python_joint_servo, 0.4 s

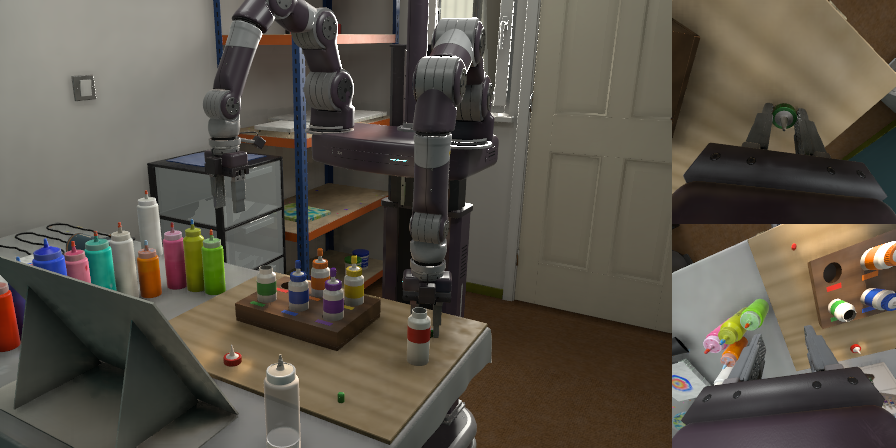R joints 5 19 35 98 0 28 0, 417 -219 236, -1 0 -100, 8 100 0, 56. L joints 11 43 60 78 -2 0 17, 341 246 23, -1 0 -100, -44 90 0, 33. Torso joints 806. Base. Camera 1358 728 597, -78 -54 -30, -57 82 -1
right.servo_j([0.085, 0.339, 0.609, 1.709, -0.003, 0.495, 0.002])
right.gripper.move(0.056)
left.servo_j([0.200, 0.744, 1.047, 1.357, -0.029, 0.003, 0.290])
left.gripper.move(0.033)
torso.move(0.806)
base.move(0.000, 0.000, 0.000)

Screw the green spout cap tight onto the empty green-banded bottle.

right.servo_j([0.029, 0.240, 0.677, 1.810, 0.011, 0.282, -0.012])
right.gripper.move(0.061)
left.servo_j([0.200, 0.525, 1.168, 1.375, -0.004, 0.083, 0.265])
left.gripper.move(0.022)
